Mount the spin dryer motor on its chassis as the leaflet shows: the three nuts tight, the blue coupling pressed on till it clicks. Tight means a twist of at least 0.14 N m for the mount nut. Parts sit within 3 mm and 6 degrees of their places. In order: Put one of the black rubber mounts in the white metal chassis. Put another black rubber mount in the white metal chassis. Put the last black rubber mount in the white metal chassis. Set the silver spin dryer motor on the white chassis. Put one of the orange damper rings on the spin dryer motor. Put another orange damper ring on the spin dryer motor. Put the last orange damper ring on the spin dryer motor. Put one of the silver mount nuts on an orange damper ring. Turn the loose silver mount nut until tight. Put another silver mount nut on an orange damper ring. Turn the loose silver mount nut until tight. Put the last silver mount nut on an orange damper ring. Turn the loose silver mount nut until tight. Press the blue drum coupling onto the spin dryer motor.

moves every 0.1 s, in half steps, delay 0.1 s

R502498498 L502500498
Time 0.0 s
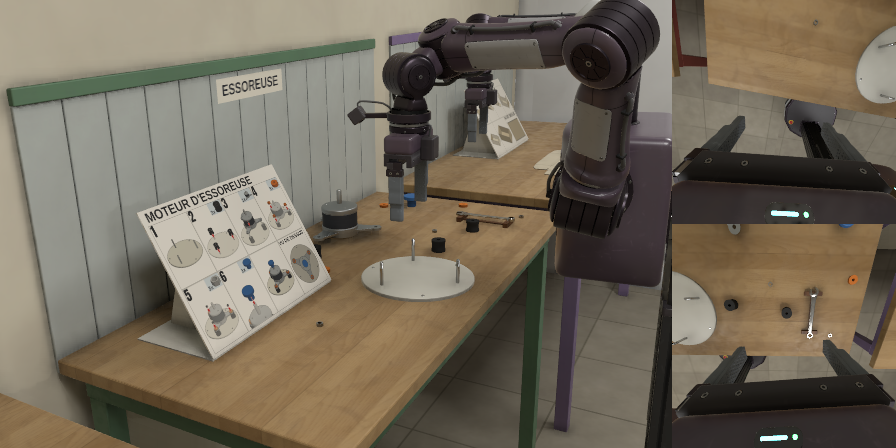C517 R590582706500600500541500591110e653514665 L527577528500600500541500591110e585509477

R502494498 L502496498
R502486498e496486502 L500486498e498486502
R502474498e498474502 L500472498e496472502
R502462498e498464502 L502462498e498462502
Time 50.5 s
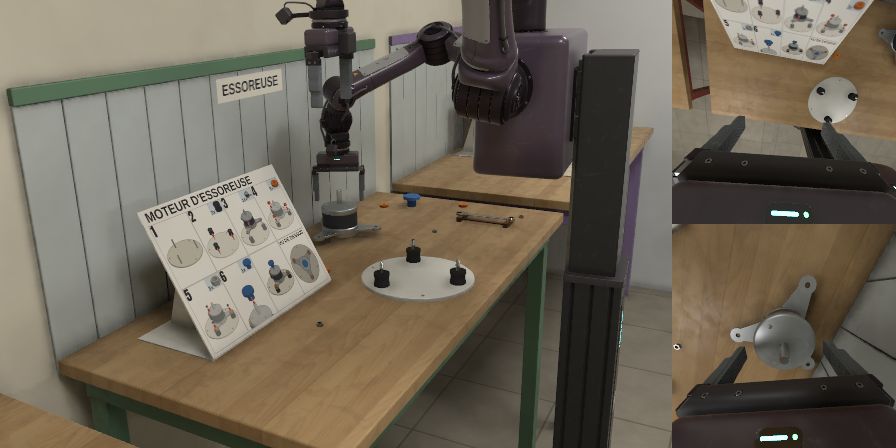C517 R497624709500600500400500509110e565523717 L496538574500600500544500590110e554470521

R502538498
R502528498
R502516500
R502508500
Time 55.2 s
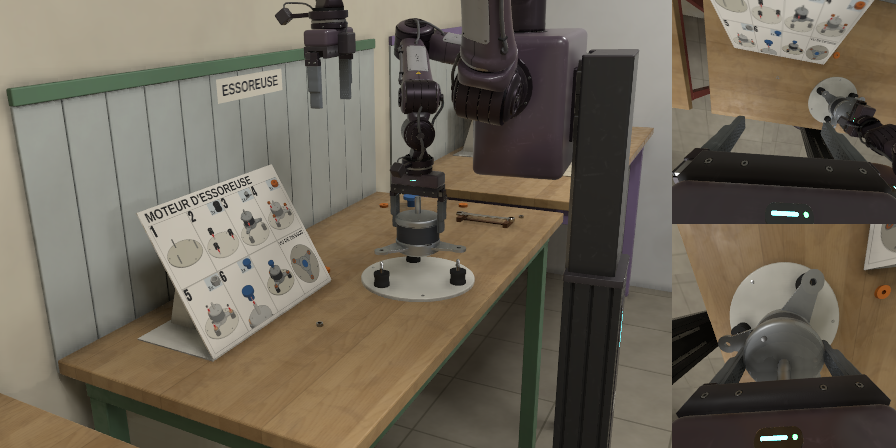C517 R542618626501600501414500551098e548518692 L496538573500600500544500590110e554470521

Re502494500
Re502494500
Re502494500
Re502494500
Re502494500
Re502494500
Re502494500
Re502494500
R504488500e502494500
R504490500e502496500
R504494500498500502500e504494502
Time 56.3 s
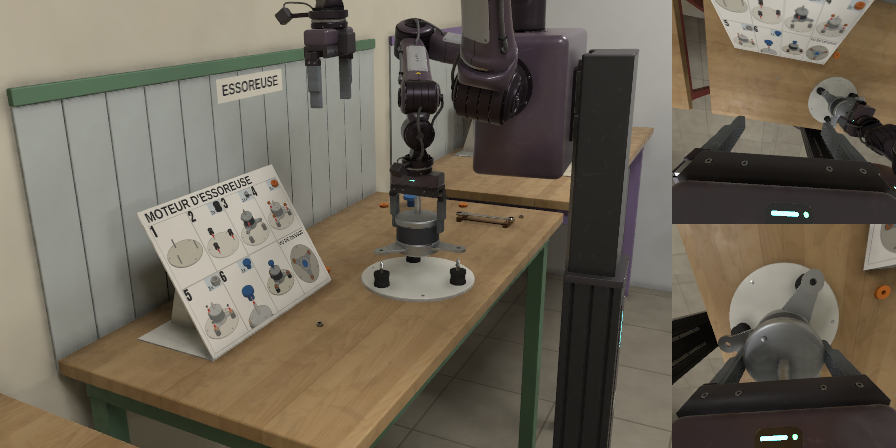C517 R541618626500600501414500551098e548518692 L496538573500600500543500590110e554470521

R504500502e504498504
R504504502e502500502
R504508500
R502508500
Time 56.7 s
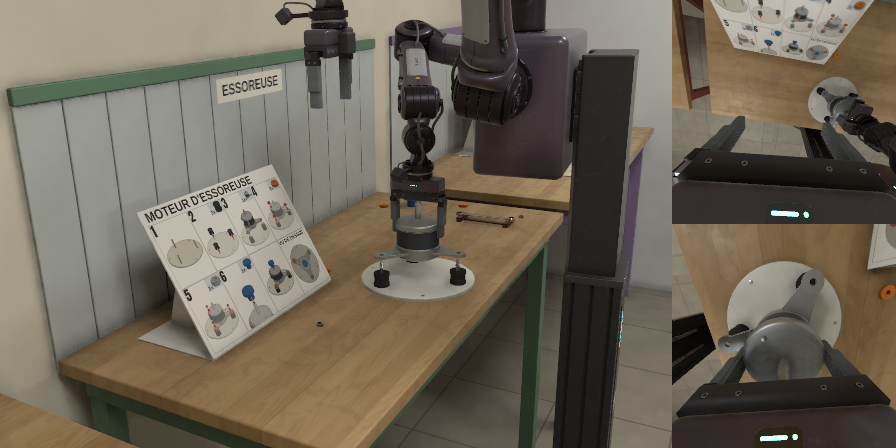C517 R542621626500600500414500551098e547519692 L496538574500600500544500590110e554470521

R502506500
R504506500
R504506500
R504504502
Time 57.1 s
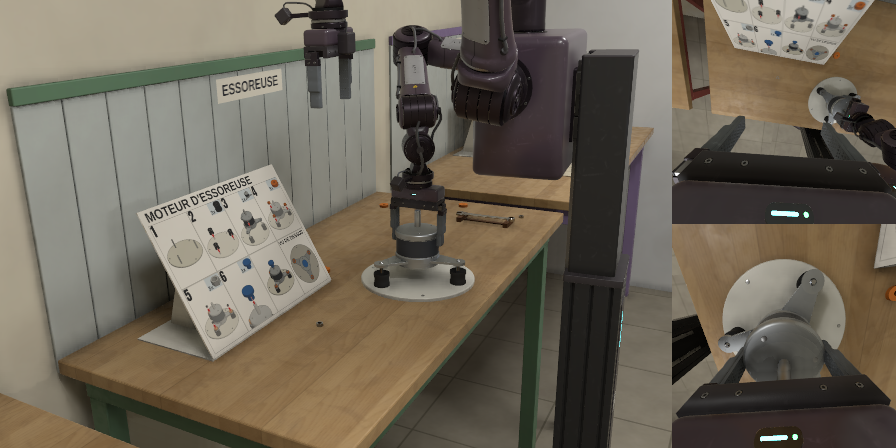C517 R541626626500600500414500551098e546522692 L496538573500600500544500590110e554470521

R502500500
R504498500
R504496498
hold
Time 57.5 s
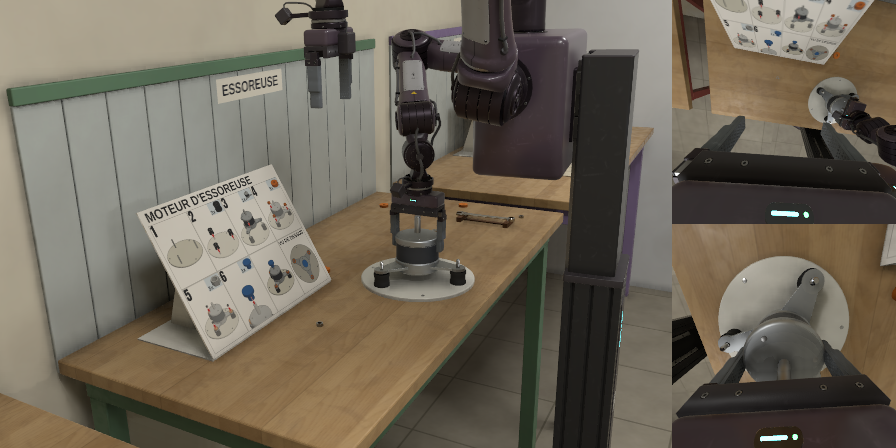C517 R541629627500600500414500551098e546525691 L496538573500600500544500590110e554470521

hold
hold
hold
R504486500
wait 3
R502498500500500500514
hold
hold
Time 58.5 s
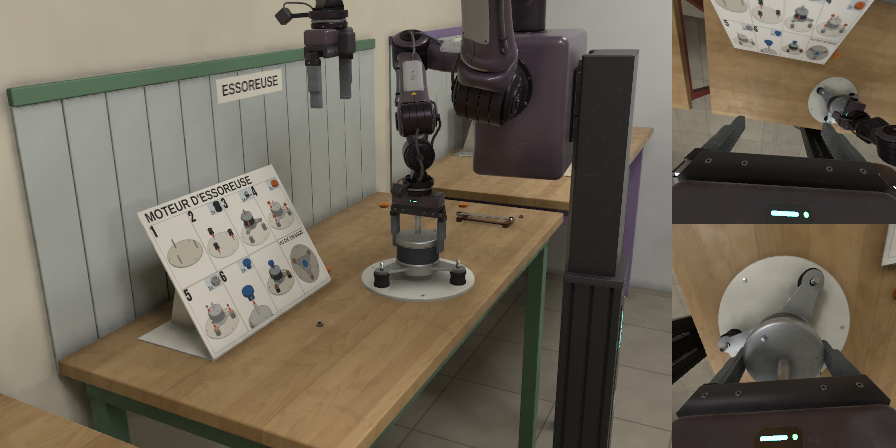C517 R542629626500600500414500551098e546525691 L496538573500600500544500590110e554470521

hold
hold
R504500502
hold
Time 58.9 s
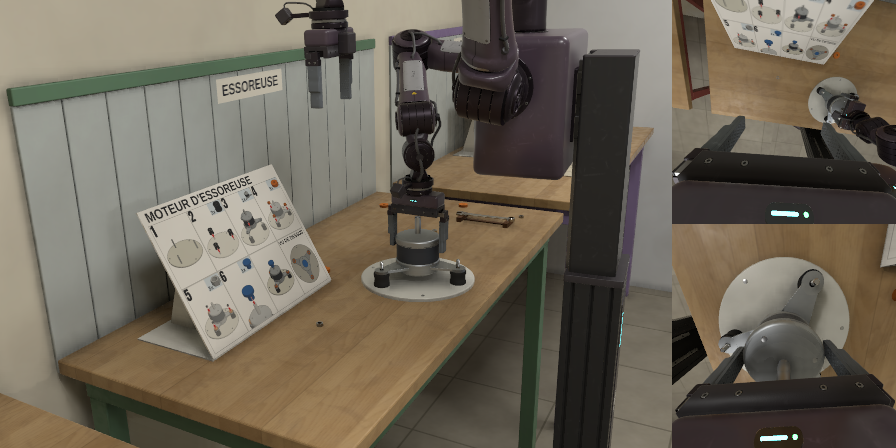C517 R541629626500600500414500551110e546525691 L496538573500600500544500590110e554470521

R504494502
R504486502
R504470502
R502452500500500500460
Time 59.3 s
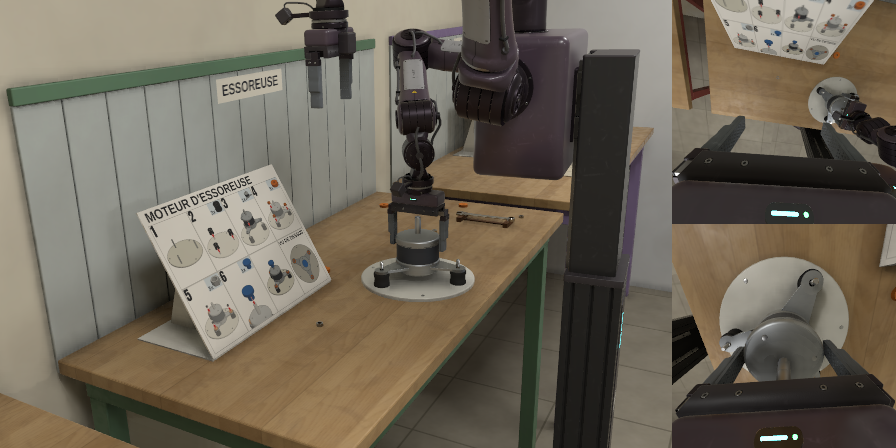C517 R541628626500600500414500551110e546524691 L496538573500600500544500590110e554470521

R493446491498500502460
R482452482494502503460
R463470468491502505500
R445490452491504505500e489496475
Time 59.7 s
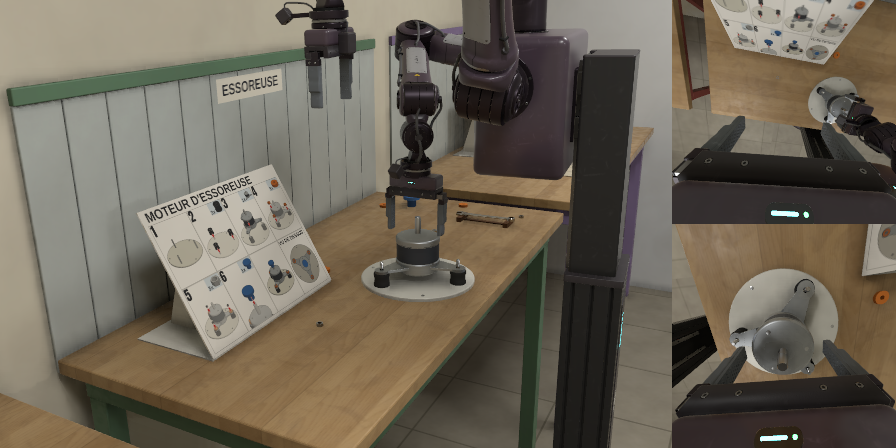C517 R539618624499600498414500551110e548519693 L496538573500600500544500590110e554470521

R431506445491506505460
R423516446491506507471
R423522468491506507500
R424526496491508507500
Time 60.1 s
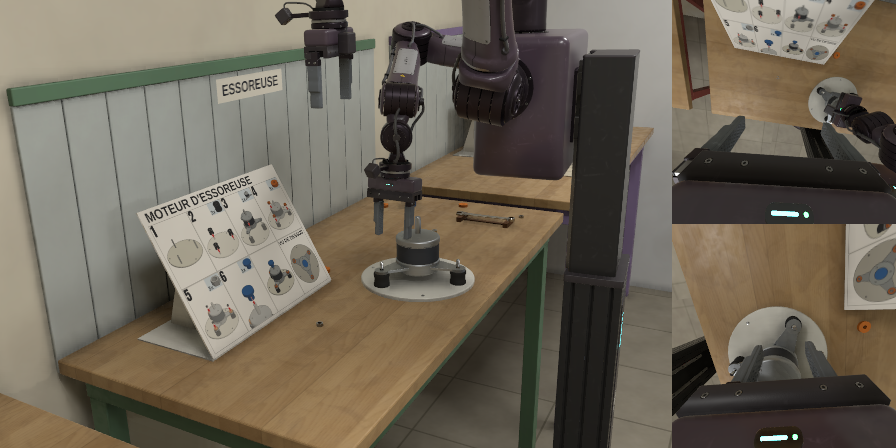C517 R524618613495599491416500554052e544521685 L496538573500600500544500590110e554470521

R428528533493508505500
R433530561498508504500e507514527
R434532576498506502500e509508527
R433532579498506500500
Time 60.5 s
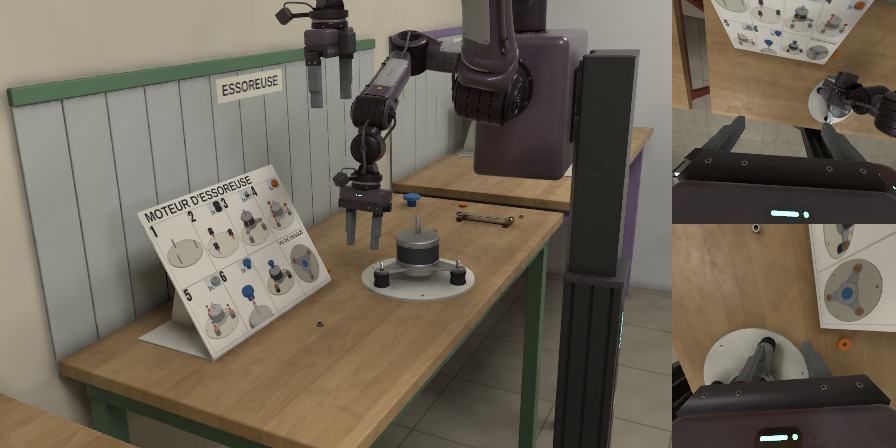C517 R508625618491599488419500559052e544525687 L496538574500600500544500590110e554470521

R436530578500508500500
R442532572500506502500
R454530559500506502500
R467526545
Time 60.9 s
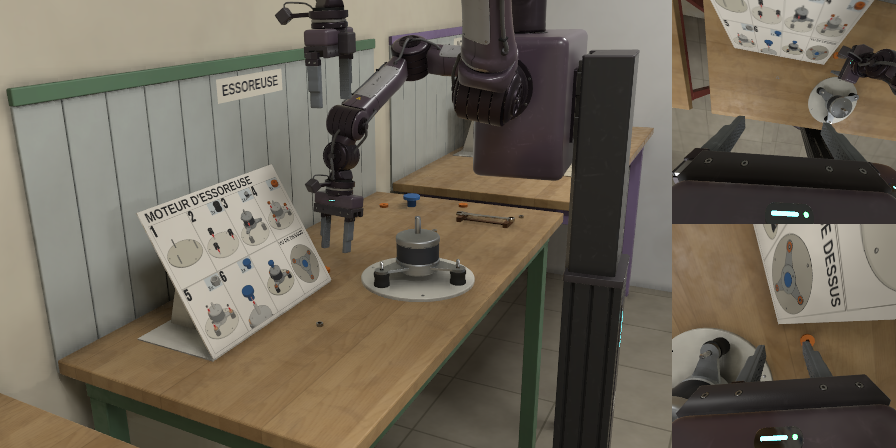C517 R493632635490599487422501563052e546529692 L496538573500600500544500590110e554471521

R481520526
R493512511
R500506502
hold
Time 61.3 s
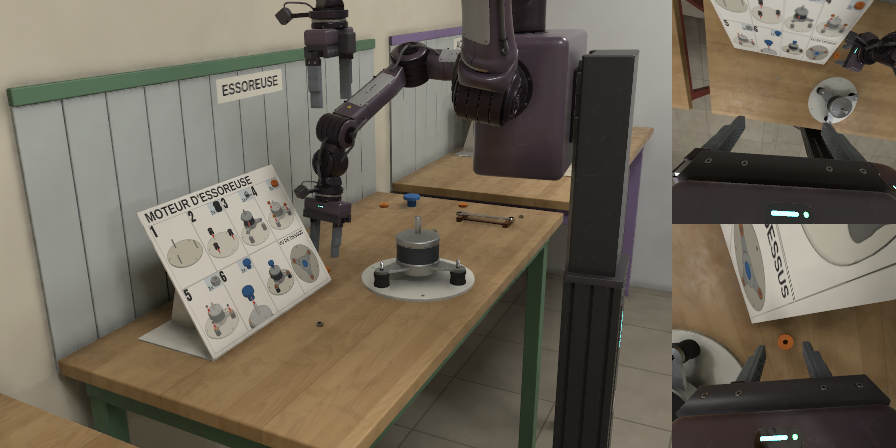C517 R488637642490599488423501564052e546532692 L496538573500600500544500590110e554471521

hold
R504504502
R502512502
R502522502e493510489
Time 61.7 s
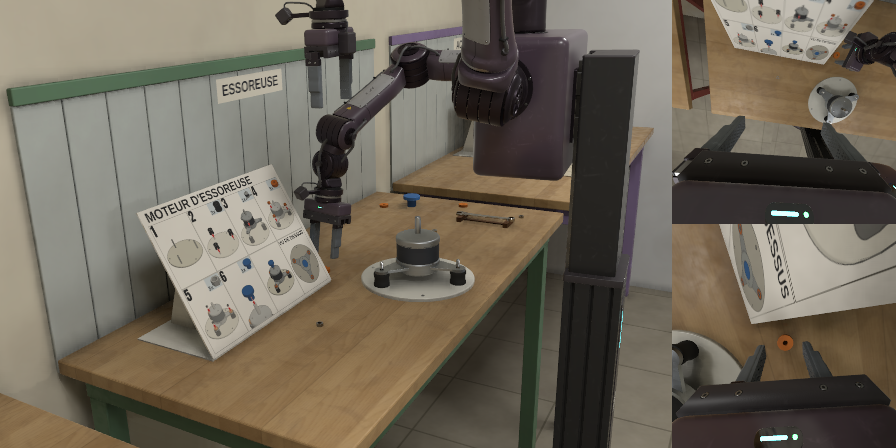C517 R488638642490599488423500564052e546533692 L496538573500600500544500590110e554471521

R502528502
R504530500
R504528502
R502516500
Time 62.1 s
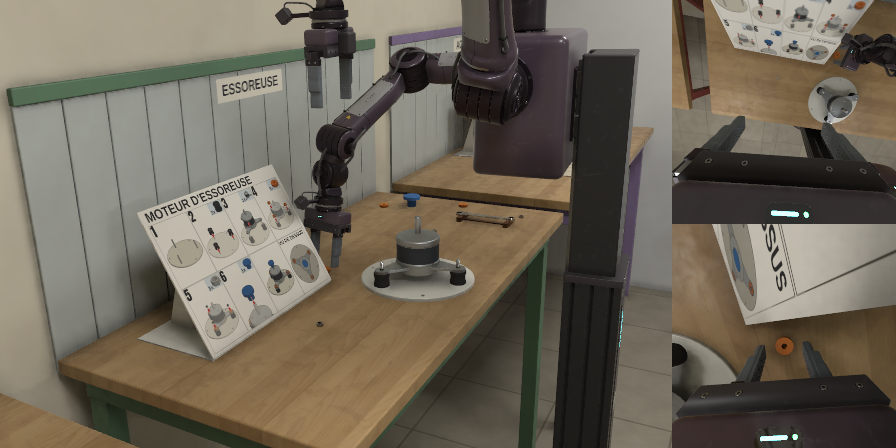C517 R487644642490599488423500564052e545536690 L496538573500600500544500590110e554470521

R502508500
hold
hold
hold
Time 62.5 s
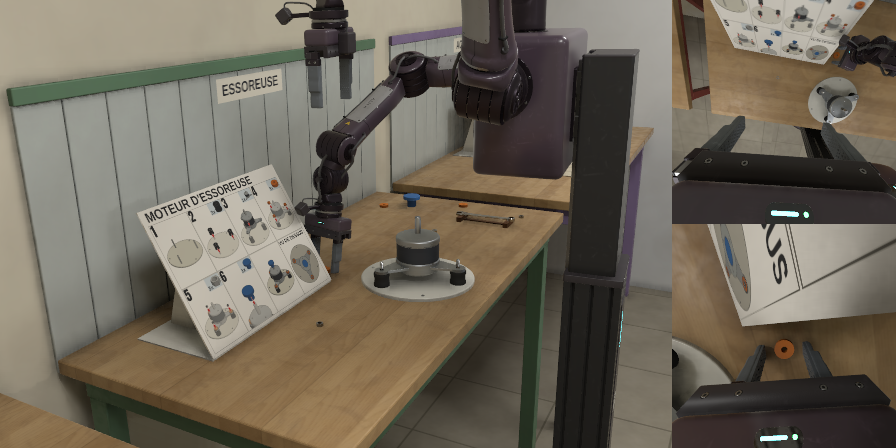C517 R487647642490599488423500564052e545538689 L496538573500600500544500590110e554470521

R504498502500502500470
hold
hold
R502498500
hold
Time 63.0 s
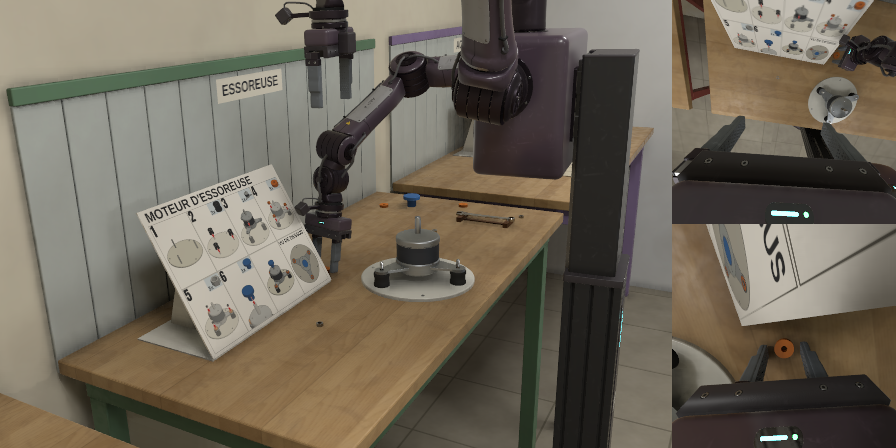C517 R488647642490599488424500565038e545538690 L496538573500600500544500590110e554470521

hold
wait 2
R504496500
R506490501
R516480504
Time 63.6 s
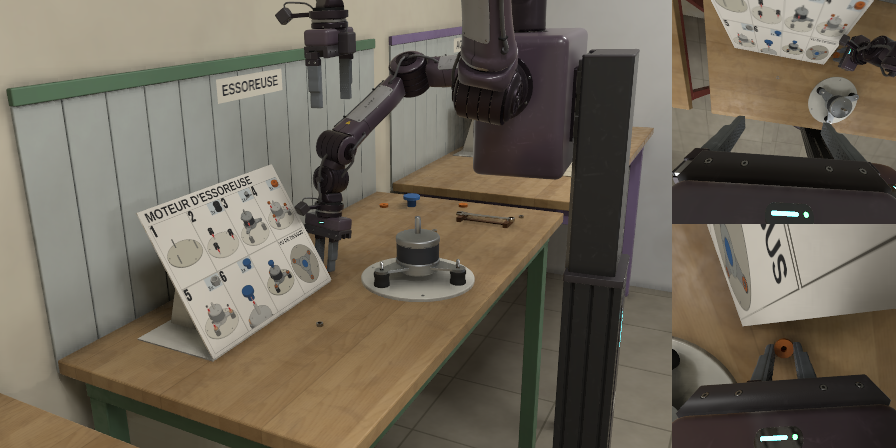C517 R488647642490599488424500565026e545538690 L496538573500600500544500590110e554470521

R532472505
R553466510500498500500
R577462514e527464549
R593458516500498500500
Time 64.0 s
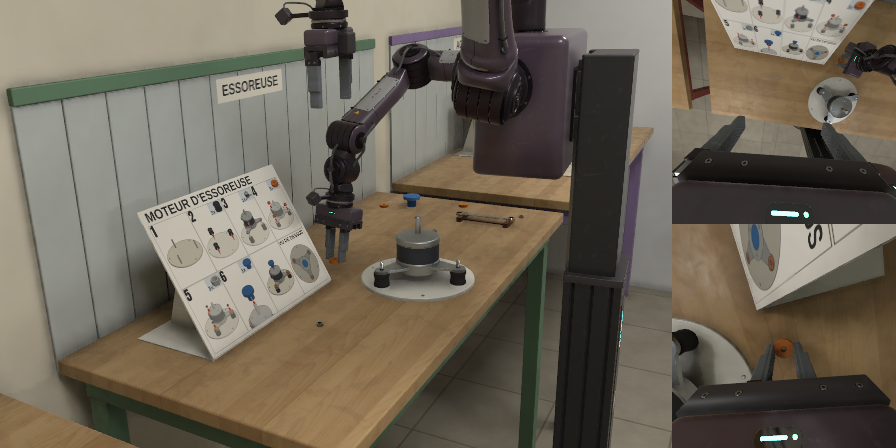C517 R496640643490599488423500564026e548534696 L496538573500600500544500590110e554470521

R601458517
R603460515500498500500
R605462515e547470551
R603464517500498498500e546470543
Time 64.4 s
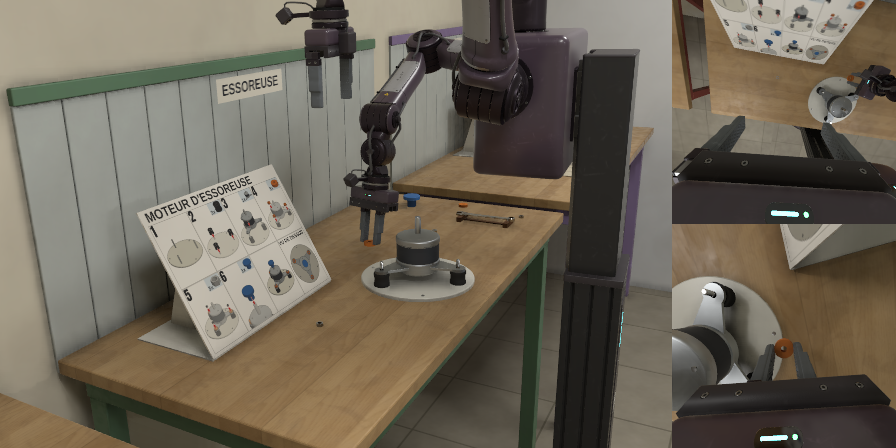C517 R518631647489599488423499563026e557526709 L496538573500600500544500590110e554470521

R599466516e546476539
R585474513500498498500
R563486511
R542496506
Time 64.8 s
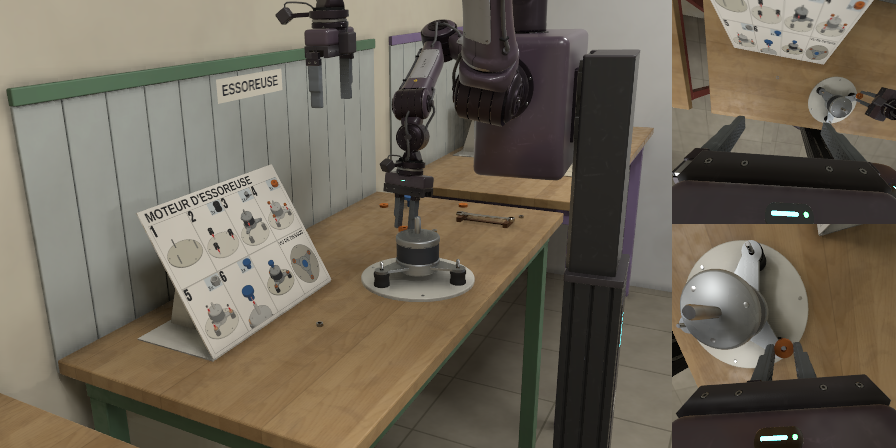C517 R538625650490599488422500563026e567521718 L496538574500600500544500590110e554471521

R520504504
R508506501
hold
hold
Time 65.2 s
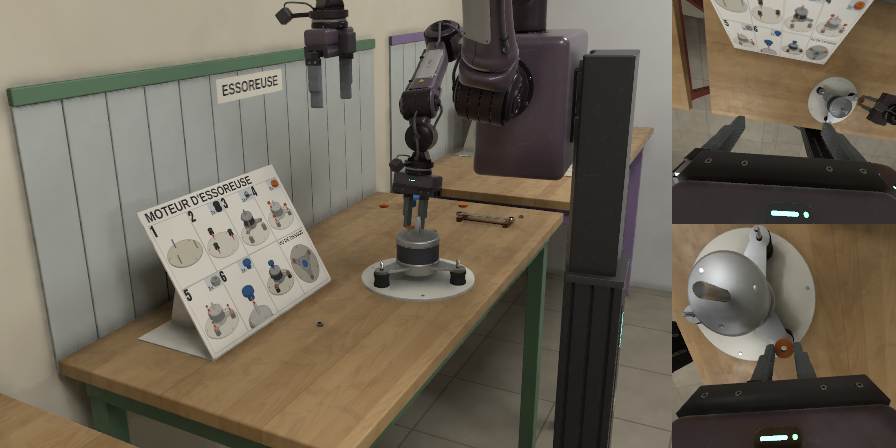C517 R542625650490599488422500563026e570521720 L496538574500600500544500590110e554471521

hold
hold
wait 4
R502502500
R502506502
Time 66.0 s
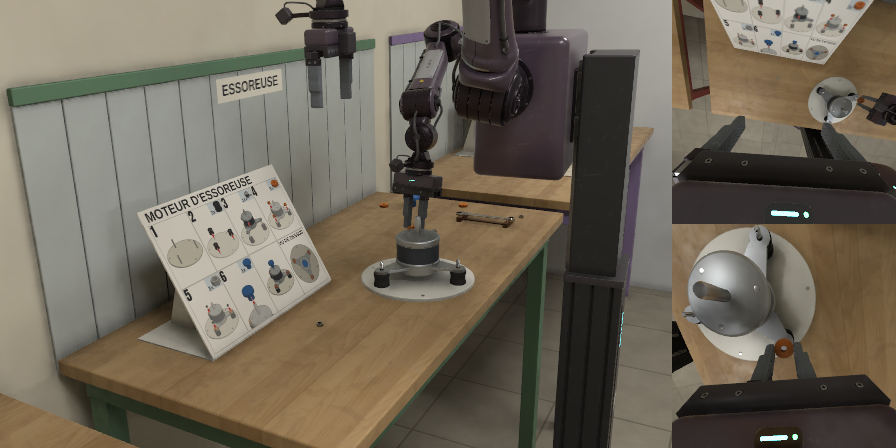C517 R542626650490599488422500562026e569521720 L496538574500600500544500590110e554471521

R504514502
R504518502
R502520502
R502522500
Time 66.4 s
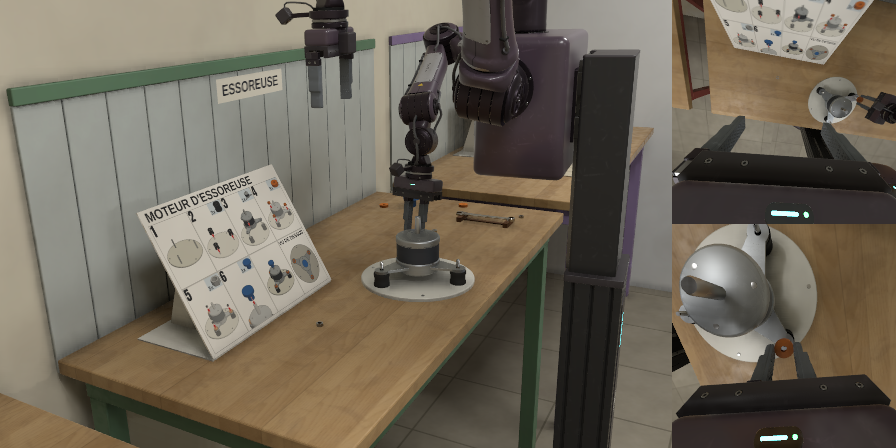C517 R542628651490599488422500563026e569523720 L496538574500600500544500590110e554471521

R502524500
R502522500
R504518500e494508497
R502514500e494504495
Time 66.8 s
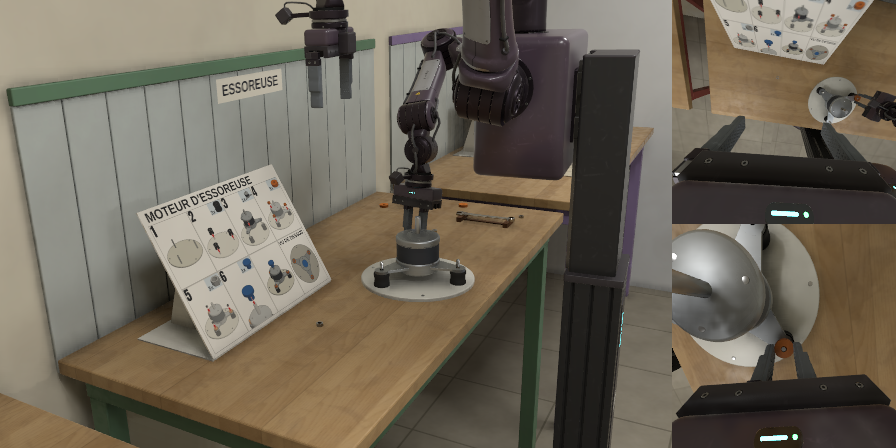C517 R542634651491599488422500563026e568527720 L496538574500600500544500590110e554471521

R502510498
R502506500
hold
hold
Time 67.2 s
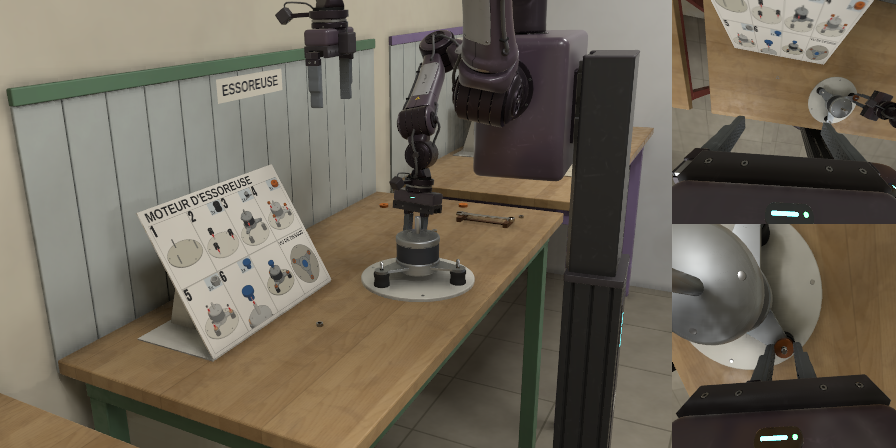C517 R542636651490599488422500562026e567527719 L496538574500600500543500590110e554471521

hold
R502500500
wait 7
R502498500500500500515
hold
hold
hold
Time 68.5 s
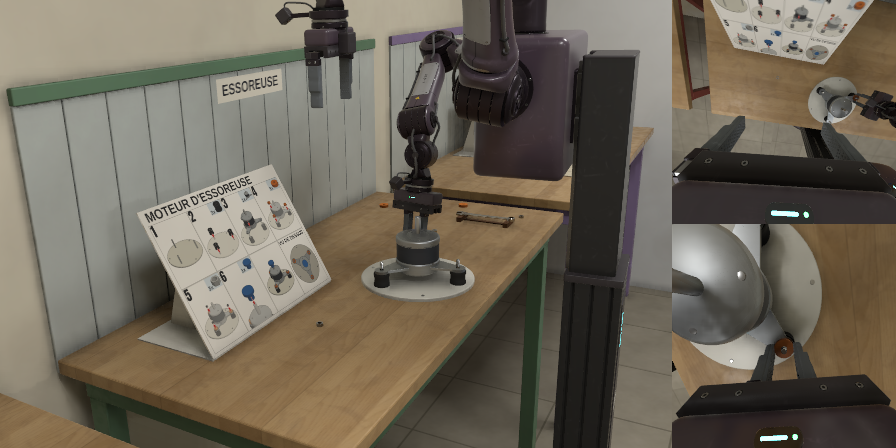C517 R542636651490599488422500562026e567527719 L496538574500600500544500590110e554471521

hold
hold
R502500500
R502496500
R502490500
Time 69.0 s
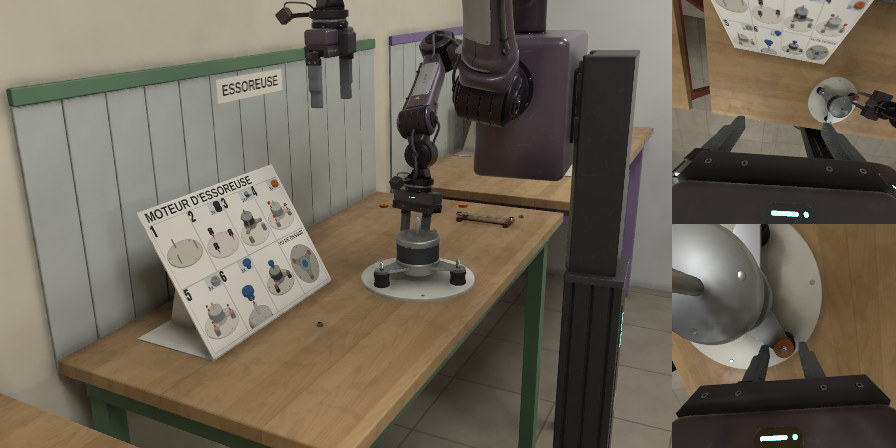C517 R542636651490599488422500562041e567527719 L496538574500600500544500590110e554471521

R502476502
R501464506500500502511
R502462520502502500500
R499466544505506494500
